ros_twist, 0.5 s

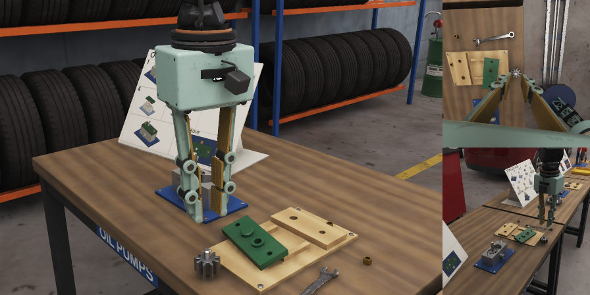R 781 -8 140, 0 0 -100, -81 -59 0, 30. Base. Camera 873 -644 467, -10 93 -34, 99 11 -1

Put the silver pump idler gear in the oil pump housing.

twist: {linear: {x: -0.003, y: 0.006, z: -0.051}, angular: {x: 0.00, y: 0.00, z: 0.00}}
gripper: {position: 0.030}
cmd_vel: {linear: {x: 0.000, y: 0.001}, angular: {z: 0.000}}
